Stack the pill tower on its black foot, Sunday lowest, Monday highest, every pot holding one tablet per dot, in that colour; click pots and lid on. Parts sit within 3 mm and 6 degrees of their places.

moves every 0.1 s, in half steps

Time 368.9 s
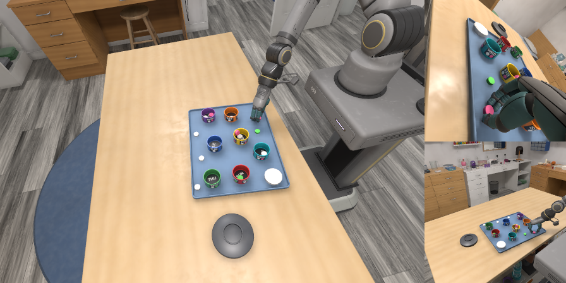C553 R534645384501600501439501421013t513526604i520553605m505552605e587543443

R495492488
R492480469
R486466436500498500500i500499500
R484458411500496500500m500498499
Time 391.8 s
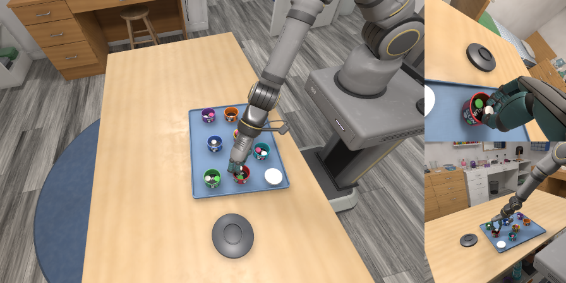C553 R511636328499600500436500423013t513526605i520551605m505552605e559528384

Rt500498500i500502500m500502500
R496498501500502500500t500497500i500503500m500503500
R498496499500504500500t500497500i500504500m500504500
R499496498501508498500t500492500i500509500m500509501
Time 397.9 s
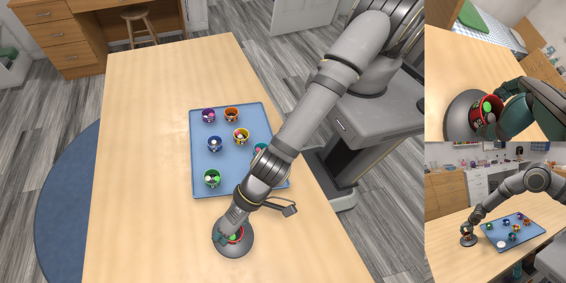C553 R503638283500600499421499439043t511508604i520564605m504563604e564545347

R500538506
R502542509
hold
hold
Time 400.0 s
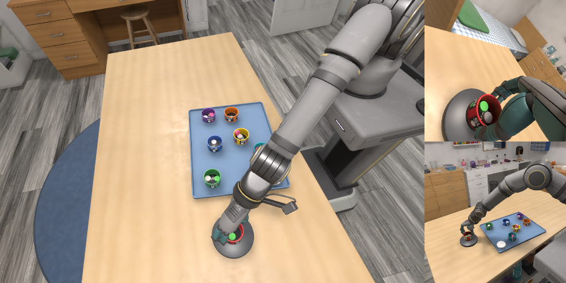C553 R503636284500600500421500439051t512505604i521569605m505568605e564542348

R503464600500508500500t501495500i499510500m500509500
R503480631500514500500t501498500i499506500m500505500
R505496648501516498500t500501500i499500500
R506504652501518498500t500501500i500498500
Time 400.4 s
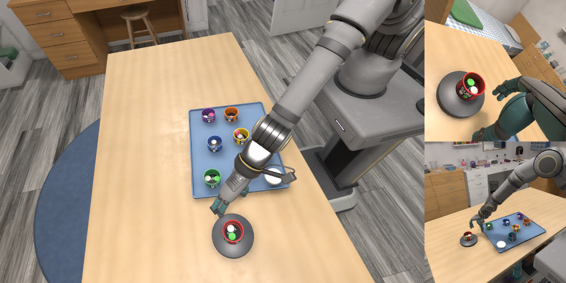C553 R504630302500600499417499444066t513500605i520579605m505578605e567531356

R505510654501516498500
R505510654501516498500
R505512656502516499500
R505512656502516499500
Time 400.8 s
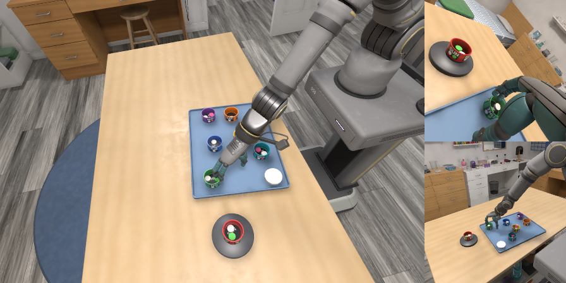C553 R505631326500600499413500451064t513501604i520578605m505578605e567525367

R505512656502514499500
R505512656501514498500
R505510654500514500500e517476554
R507510655500516500500
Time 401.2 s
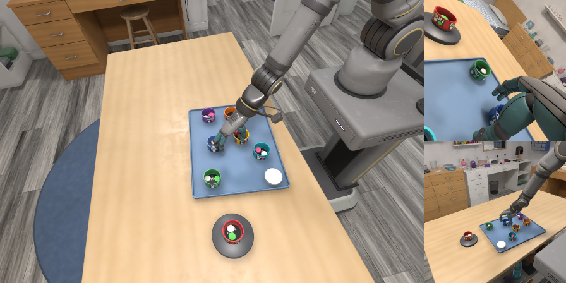C553 R507633350500600500409500458064t513501604i520578605m505578605e567521378

R507510655501516498500
R507510655501518498500
R505510648501518498500
R504510629
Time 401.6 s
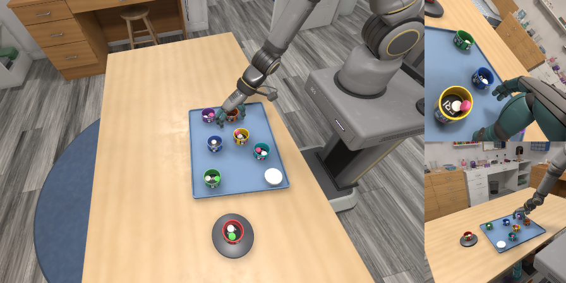C553 R508634374500600500406500467064t513501604i520578605m505578605e568520388

R502510602500508500500
R501508566
R499504537
hold
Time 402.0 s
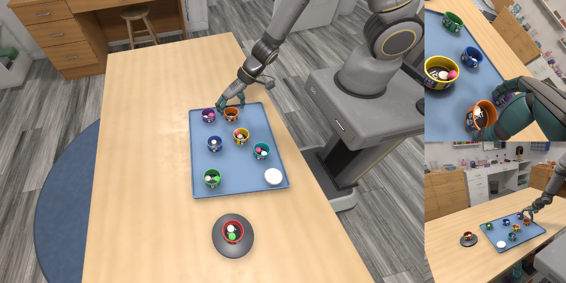C553 R509635386500600500405500470064t513501604i520578605m505578605e567521394

hold
hold
hold
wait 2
R495518503t500505500i500495500m500495500
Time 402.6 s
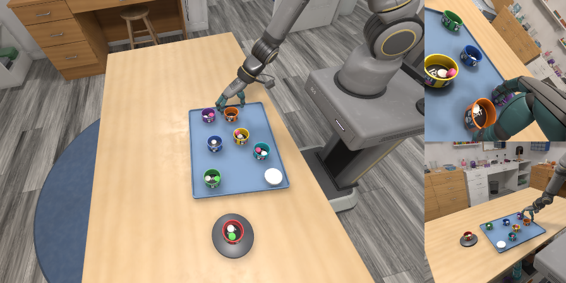C553 R509635387500600500404500471064t513501604i520577605m505578605e567521395

R494532500
R494540500t500505500i500495500m500495500
R495536503t500505500i500495500m500495500
R497524503t500505500i500495500m500495500
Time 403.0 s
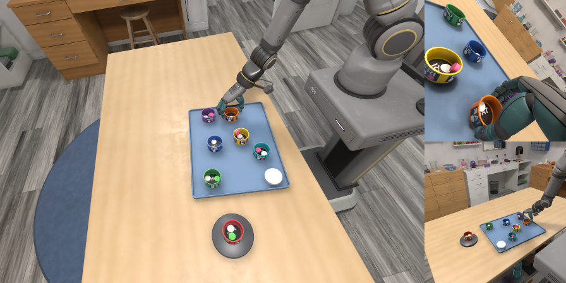C553 R509640387500600500404500471051t513507605i520571605m505571605e564524394

R497514503t500504500i500495500m500495500
Rt500504500i500495500m500495500
R497506503501500498500t500506500i500497500m500497499
R497504503t501519498i499492499m500492498
Rt502531493i498486498m500487496
Rt503533491i498484497m500485496
Rt503533491i498482497m500483496
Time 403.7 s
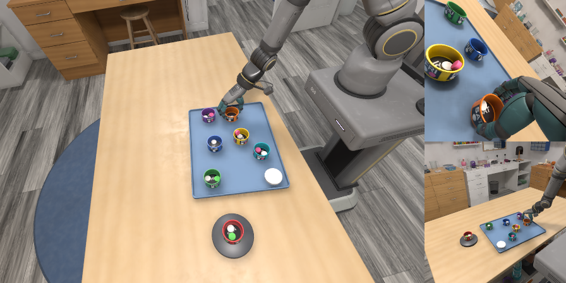C553 R509641387500600500404500471044t513511605i520568605m505568605e563525394

hold
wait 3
R495478495
R494452484
R492430450
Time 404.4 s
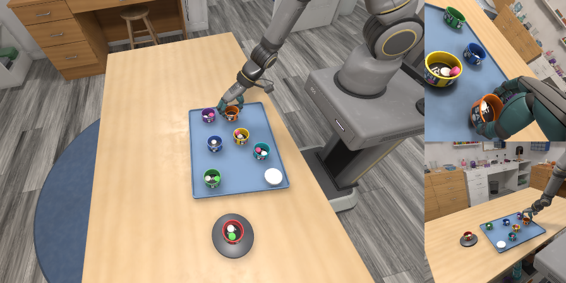C553 R509637385500600500404500471044t513511605i520567605m505568605e565523394

R490426419500498500500
R489442385500494500500
R488462365500490500500
R486480354500488500500
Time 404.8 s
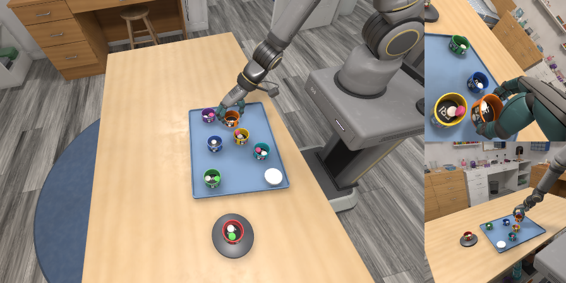C553 R508628367500600500405500468044t513511605i520567605m505568605e572518388

R487490350498490499500
R488496348498490499500
R488500348498490499500
R488500346500490500500
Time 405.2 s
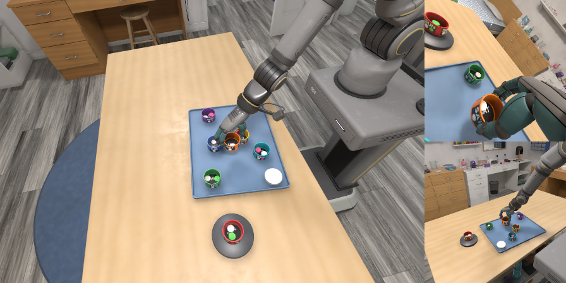C553 R506627343500600500407500463044t513511605i520567605m505568605e572519375

R488500346500490500500
R490500347500490500500
R490500347500492500500
R490502347498490499500
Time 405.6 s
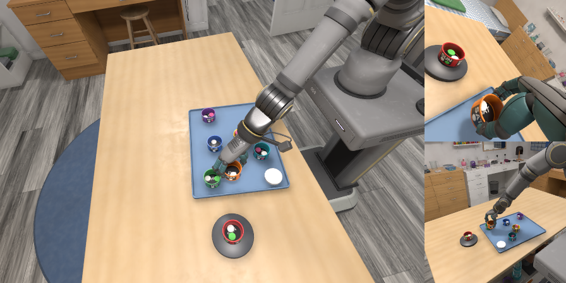C553 R505627319500600500409501458044t513511605i520567605m505568605e573524361

R488502346498490499500
R488502346498490501500
R489502352499490502500
R492502372
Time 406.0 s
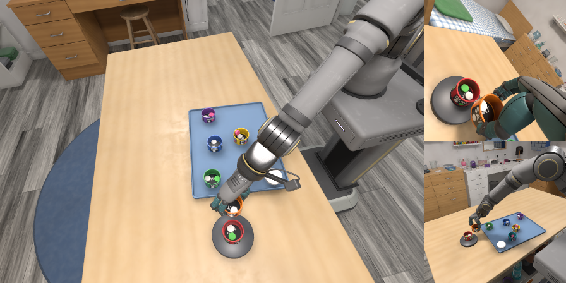C553 R504627297500600500411500454044t513511605i520567605m505568605e573532350

R493504399500494500500
R496504437
hold
hold
